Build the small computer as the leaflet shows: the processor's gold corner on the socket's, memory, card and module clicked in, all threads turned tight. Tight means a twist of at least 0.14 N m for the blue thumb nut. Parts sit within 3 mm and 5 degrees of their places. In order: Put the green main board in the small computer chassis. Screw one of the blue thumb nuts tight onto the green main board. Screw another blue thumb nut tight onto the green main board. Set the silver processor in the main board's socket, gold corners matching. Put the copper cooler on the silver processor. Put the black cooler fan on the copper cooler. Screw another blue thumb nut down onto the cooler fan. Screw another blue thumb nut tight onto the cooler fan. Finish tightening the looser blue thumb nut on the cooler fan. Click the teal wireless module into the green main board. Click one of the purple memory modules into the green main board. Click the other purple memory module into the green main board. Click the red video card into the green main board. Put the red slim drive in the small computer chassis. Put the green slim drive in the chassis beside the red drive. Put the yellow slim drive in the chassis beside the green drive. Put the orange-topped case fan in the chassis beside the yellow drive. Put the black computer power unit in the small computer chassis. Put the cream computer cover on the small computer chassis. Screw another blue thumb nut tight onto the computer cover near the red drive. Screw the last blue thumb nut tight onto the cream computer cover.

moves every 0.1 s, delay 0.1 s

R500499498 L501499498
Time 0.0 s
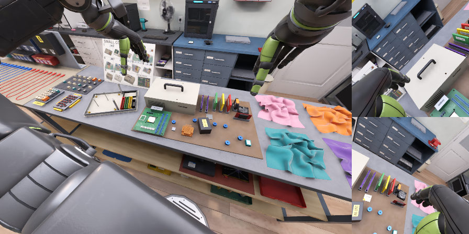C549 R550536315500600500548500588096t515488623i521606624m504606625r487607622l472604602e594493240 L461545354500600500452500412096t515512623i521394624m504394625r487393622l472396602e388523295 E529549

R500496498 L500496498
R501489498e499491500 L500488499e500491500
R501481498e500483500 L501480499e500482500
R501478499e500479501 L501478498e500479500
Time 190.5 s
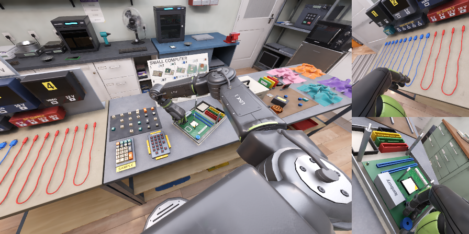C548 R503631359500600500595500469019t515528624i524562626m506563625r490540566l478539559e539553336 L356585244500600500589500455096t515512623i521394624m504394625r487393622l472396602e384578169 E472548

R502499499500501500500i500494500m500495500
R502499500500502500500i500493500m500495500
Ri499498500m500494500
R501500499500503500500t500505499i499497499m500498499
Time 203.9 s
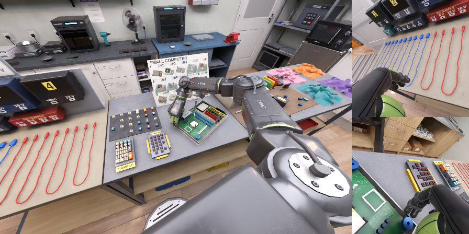C548 R502631359500600500463500407029t515525624i524569625m507569625r490540562l479539556e556559335 L356584244500600500589500455096t515512623i521394624m504394625r487393622l472396602e384578168 E472548

R502499500501453499500r500500502
R502499500501453499500r500500502
R502499500500454499500r500500502l501500502e471493500
R502499500501454500500r500500502
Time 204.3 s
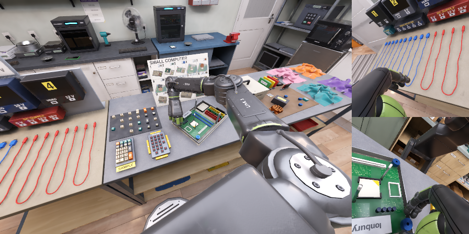C548 R503631359500600499532499405027t515525624i524568625m507568625r490540564l478539557e541558336 L356584243500600500589500455096t515512623i521394624m504394625r487393622l472396602e384578168 E472548

R501499500501453500500
R502500500500455499500l500500501
R502499500500460499500
R501499500500467500500
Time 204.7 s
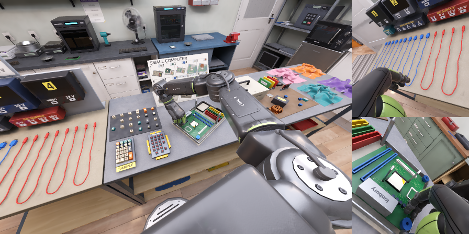C548 R503631359500600500586499448027t515525624i524568625m507568625r490540566l479539559e538554336 L356585243501600500589500455096t515512623i521394624m504394625r487393622l472396602e385578169 E472548

R501499500500481500500
hold
hold
Rt500505500i500495500m500495500
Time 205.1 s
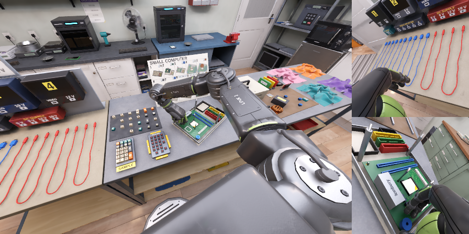C548 R503631359501600500596499470027t515525624i524568625m507568625r490540566l479539559e538553336 L356585244500600500589500455096t515512623i521394624m504394625r487393622l472396602e384578169 E472548

R502499499500502500500
Rt500505500i500495500m500495500
Rt500499500i500495500m500495500
R502500499500501501500t500499500i500495500m500495500
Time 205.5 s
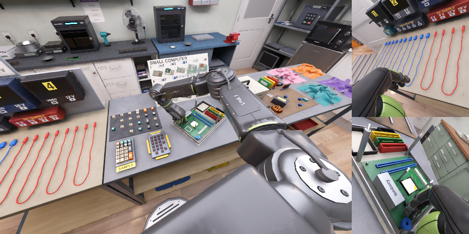C548 R503631359501600500595499469019t515528625i524562625m507563625r490540566l479539559e538553336 L356585244500600500589500455096t515512623i521394624m504394625r487393622l472396602e385578169 E472548

R502500499500502501500i500495500m500495500
R501499499500502500500i500495500m500495500
R501499500500503500500i500494500m500495500
R500499500500512500500t500506499i500498499m500498499
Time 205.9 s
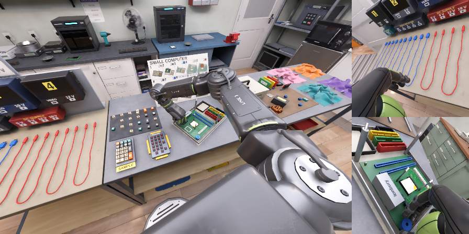C548 R503631359500600499594499466016t515526625i524557626m507558626r490540566l479539559e538553336 L356585244500600500589500455096t515512623i521394624m504394625r487393622l472396602e384578169 E472548

R500499499500524500500t501513497i499496498m499496497r500501498l500501499
R500500499500535500500t502519495i498494497m499493496r500500497l501500497
R501499499500543500500t503519495i498491497m499492496r500500497l501500497
R501499499501545500500i498490496m500491496r500500497l501501497
